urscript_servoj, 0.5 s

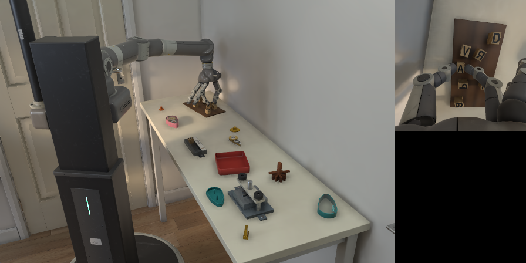R joints 0 93 -79 50 42 99 147, 673 -340 36, -19 -10 -98, -69 72 6, 17, tips 0 -21 176, 30 125 157, 0 20 178, -30 125 157. Torso joints 861. Base. Camera -1171 -641 749, 88 19 -43, 18 -98 -5
servoj([-0.0008, 1.6145, -1.3792, 0.8800, 0.7365, 1.7301, 2.5717])
rq_move(226)
set_thumb([0.000, -0.021, 0.176])
set_index([0.030, 0.125, 0.157])
set_middle([0.000, 0.020, 0.178])
set_ring([-0.030, 0.125, 0.157])
set_torso([0.861])
set_base([0.000, 0.000, 0.0000])

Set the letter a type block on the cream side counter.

servoj([-0.0691, 1.5395, -1.3717, 1.0298, 0.6953, 1.7200, 2.4423])
rq_move(254)
set_thumb([0.000, -0.009, 0.173])
set_index([0.030, 0.118, 0.163])
set_middle([0.000, 0.003, 0.172])
set_ring([-0.030, 0.118, 0.163])
set_base([0.000, 0.000, -0.0003])
